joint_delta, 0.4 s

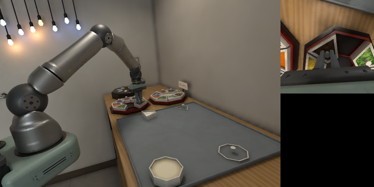R joints 15 54 22 77 -23 54 -53, 666 -14 875, 0 0 -100, -92 40 0, 14. Torso joints 539. Camera -183 -610 1208, 80 54 -26, 53 -84 -12

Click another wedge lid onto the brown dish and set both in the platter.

R500499501501499499498520
